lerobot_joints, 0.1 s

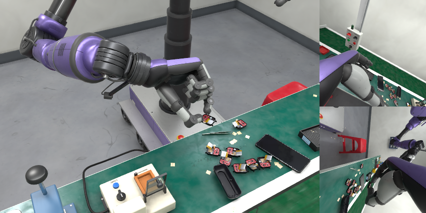R joints 16 44 -9 110 94 -66 -115, 722 -324 152, 72 36 -59, -44 90 1, 11, tips 29 55 196, 31 105 199, 11 79 110, -18 75 98, -39 73 89. L joints 48 36 -41 140 33 -92 124, 661 93 367, 29 -78 -56, -84 -49 25, 168, tips 26 18 216, 37 -182 218, 7 -183 219, -22 -184 213, -49 -181 180. Torso joints 473. Camera 1243 -757 767, -67 35 -66, 47 89 0
{"right_j1.pos": 16.2, "right_j2.pos": 43.9, "right_j3.pos": -9.4, "right_j4.pos": 109.8, "right_j5.pos": 94.1, "right_j6.pos": -66.4, "right_j7.pos": -115.1, "right_grip.pos": 6, "right_thumb_x.pos": 29.2, "right_thumb_y.pos": 54.6, "right_thumb_z.pos": 196.0, "right_index_x.pos": 30.9, "right_index_y.pos": 104.6, "right_index_z.pos": 198.8, "right_middle_x.pos": 11.2, "right_middle_y.pos": 78.7, "right_middle_z.pos": 109.6, "right_ring_x.pos": -17.9, "right_ring_y.pos": 74.7, "right_ring_z.pos": 97.7, "right_little_x.pos": -38.9, "right_little_y.pos": 73.4, "right_little_z.pos": 88.9, "left_j1.pos": 47.9, "left_j2.pos": 36.0, "left_j3.pos": -41.4, "left_j4.pos": 139.9, "left_j5.pos": 33.2, "left_j6.pos": -92.4, "left_j7.pos": 123.9, "left_grip.pos": 100, "left_thumb_x.pos": 26.3, "left_thumb_y.pos": 18.5, "left_thumb_z.pos": 216.2, "left_index_x.pos": 36.9, "left_index_y.pos": -182.3, "left_index_z.pos": 218.3, "left_middle_x.pos": 7.0, "left_middle_y.pos": -182.9, "left_middle_z.pos": 219.3, "left_ring_x.pos": -21.9, "left_ring_y.pos": -184.0, "left_ring_z.pos": 212.7, "left_little_x.pos": -49.1, "left_little_y.pos": -180.7, "left_little_z.pos": 180.0, "t1.pos": 472.5}

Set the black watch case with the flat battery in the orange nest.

{"right_j1.pos": 13.0, "right_j2.pos": 45.7, "right_j3.pos": -5.9, "right_j4.pos": 110.4, "right_j5.pos": 93.0, "right_j6.pos": -63.5, "right_j7.pos": -113.5, "right_grip.pos": 0, "right_thumb_x.pos": 30.2, "right_thumb_y.pos": 64.4, "right_thumb_z.pos": 192.8, "right_index_x.pos": 32.5, "right_index_y.pos": 94.6, "right_index_z.pos": 194.5, "right_middle_x.pos": 11.3, "right_middle_y.pos": 78.7, "right_middle_z.pos": 109.5, "right_ring_x.pos": -18.3, "right_ring_y.pos": 75.3, "right_ring_z.pos": 97.0, "right_little_x.pos": -38.2, "right_little_y.pos": 73.2, "right_little_z.pos": 89.1, "left_j1.pos": 48.0, "left_j2.pos": 36.0, "left_j3.pos": -41.5, "left_j4.pos": 140.0, "left_j5.pos": 33.0, "left_j6.pos": -92.6, "left_j7.pos": 124.0, "left_grip.pos": 100, "left_thumb_x.pos": 26.2, "left_thumb_y.pos": 18.5, "left_thumb_z.pos": 216.2, "left_index_x.pos": 36.9, "left_index_y.pos": -182.3, "left_index_z.pos": 218.3, "left_middle_x.pos": 7.0, "left_middle_y.pos": -182.9, "left_middle_z.pos": 219.3, "left_ring_x.pos": -21.9, "left_ring_y.pos": -184.0, "left_ring_z.pos": 212.7, "left_little_x.pos": -49.1, "left_little_y.pos": -180.7, "left_little_z.pos": 180.0, "t1.pos": 472.6}
